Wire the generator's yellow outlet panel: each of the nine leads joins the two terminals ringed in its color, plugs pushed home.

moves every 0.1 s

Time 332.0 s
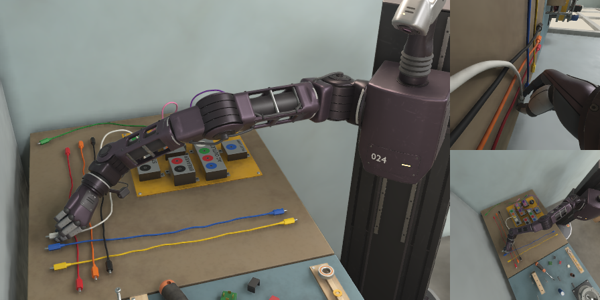C533 R405704484422561487515498401005t512527604i513553606m505537563r492534555l482533550e494647511

R501502501t501505500i501493500e501505498
Rt501505500i501492499
Rt502506498i502491497
Rt503517493i504480491m500500498r500500498l500500498
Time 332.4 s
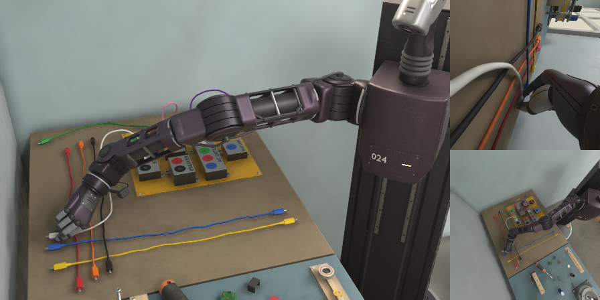C533 R406704484422561487515497401002t512529605i513551606m505537563r492534555l482533550e494648510

Rt504526487i506471485m500500497l501500498
Rt503526487i505469483r500500497
Rm500500497l501501498
Ri506470484r500500498l501500498
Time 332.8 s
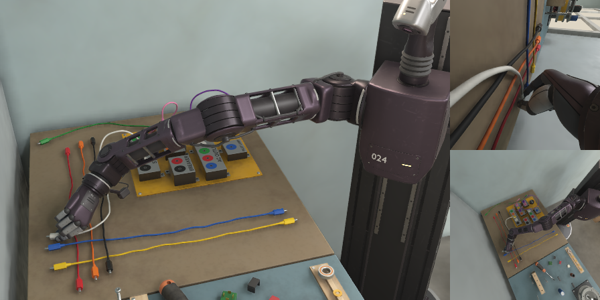C533 R406704484422561486515497401000t512532604i513550606m505537559r492534552l483533547e494648510

Rm500500497r500500498l500500498
Rr500500498l500500498
R500501502
R500498502t503523489i506471485m500500497r500500498l500500498
R501491503500501499500i506472486r500501498e503496496
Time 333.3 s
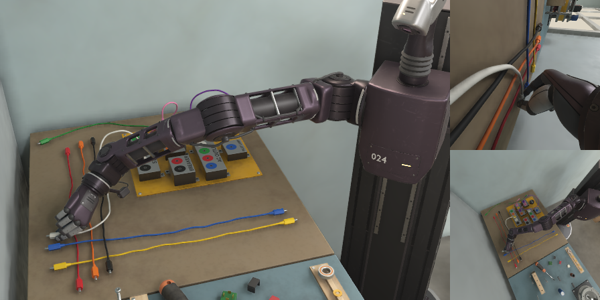C533 R405704485422561487515498401000t512532604i513550606m506537555r492533549l482533545e494648511

R503481503500502498500t503522489l500501498e507490491
R507470504501505495500t502515494i504479491m500501498r500501499e511484484
R511465508501509492500t501509497i503486495r500501499e514481480
R513461512501513490500l500501499e517475480
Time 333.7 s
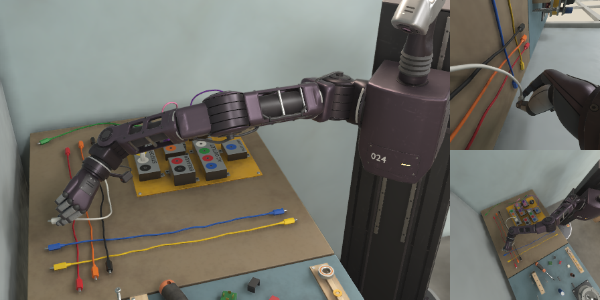C533 R408694487426567493506497400001t513530604i514549606m506538553r492535548l482534543e498642505

R514460514500515488500t500513495i502485494e516471486
R514460515500516488500t501516494i502483493r499501499e515468492
R514461516499516487500t502519492i503480491
R516465516499516487500t501516494i502483493
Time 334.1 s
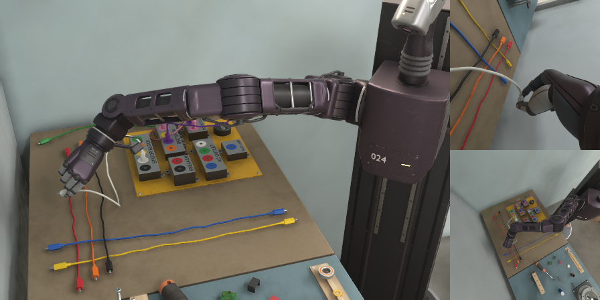C533 R414679493439579507485497401001t513530604i514549606m506538553r491536547l482535542e504630501

R517470517498516487500t501511496i500488495
R518477520497516487500i502488496
R520484522497516487500
R522491524496516487500
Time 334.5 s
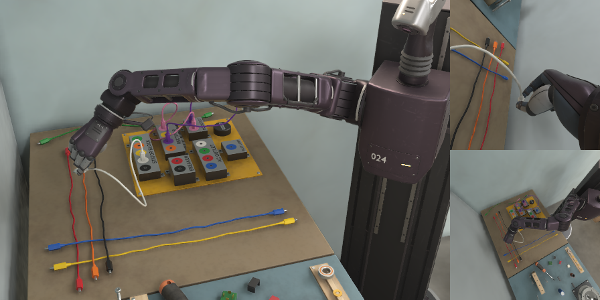C533 R421672501456588515464498407001t513530604i513549606m506538553r491536547l482535542e509623500

R522494525495516488500t501513496i503487495e508483503
R522495525494516488500t500511496i502488495e507480507
R522495525494516488500t501514495i502485494e506482507
R523495525494516489500t501513496i502487495e506486506
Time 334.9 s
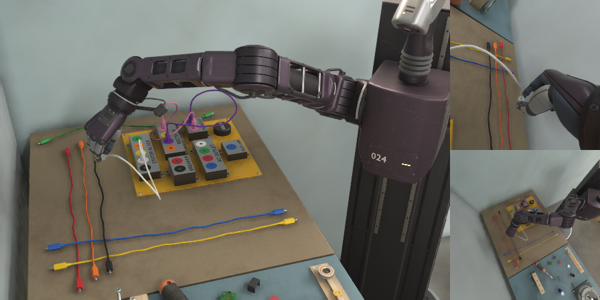C533 R430670511474595515444498417001t513529604i513549605m506538553r491536547l482535542e512615501

R523495526493515489500t501512496i502489496
R523495526492515489500
R522495527492516490500i501488496
R522495526491516490500
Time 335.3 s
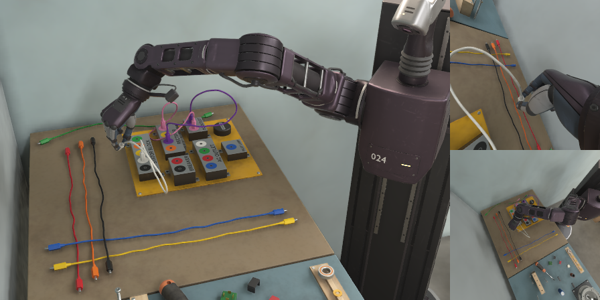C533 R439669521489599509428499430001t513529604i513549606m506538553r491536547l482535542e514611503

R523495526491516491500
R524495527490516491500
R523495527490516492500e503485514
R523496527489516492500
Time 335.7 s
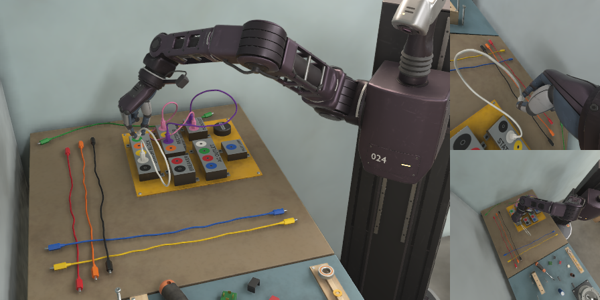C533 R448667530501600496415499447001t513529604i513549606m506538553r491536547l482535542e516606507

R523496527489516493500
R524496526489516494500e506479524
R524495526488516495500e508477527
R524496526488516495500e506481526
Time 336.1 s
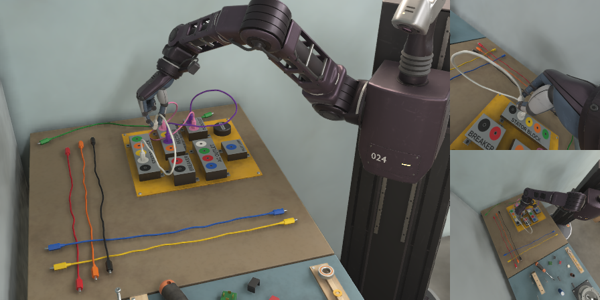C533 R457665540506598479406499467001t513529604i513549606m506538553r491536547l482535542e518598516

R524496527488515496500
R524496526488516496500
R524496527487516497500
R524497526487516498500
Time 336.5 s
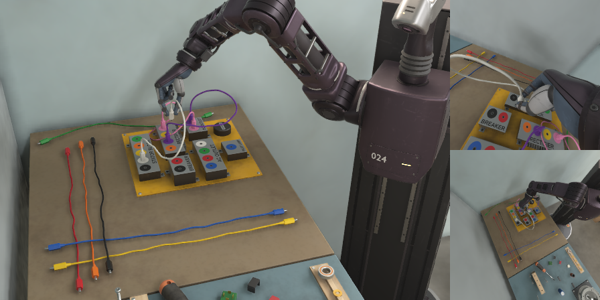C533 R466664550504592461401500488001t513529604i513549606m506538553r491536547l482535542e520593524

R524499526487515499500
R523505524488515499500
R522514522489513500500
R520524521490512500500
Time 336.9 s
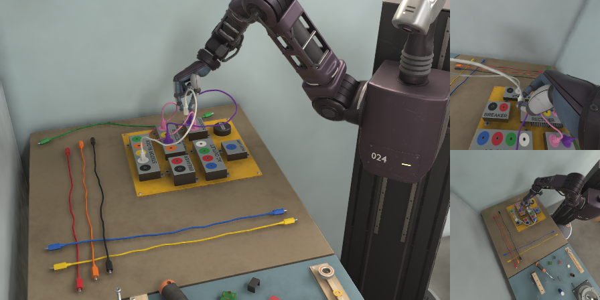C533 R474667559496585447400499507001t513529604i513549606m506538553r491536547l482535542e520590534

R518531519491511501500e487506538
R517535518492511501500e484510540
R515533515493509501500e484513538
R513527512495507501500t500513495i502487495
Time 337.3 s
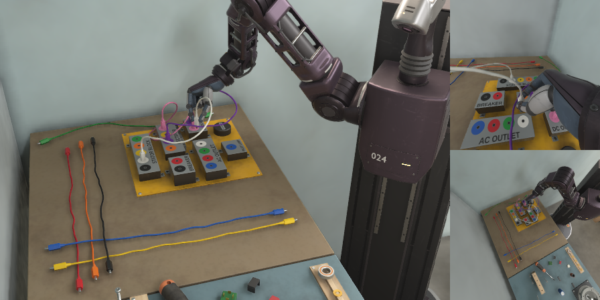C533 R480680565487578439402500521001t512529604i513549606m506538553r491536547l482535542e515594548

R509518507497505501500t500512496i502488496
R505510503499503500500
hold
hold
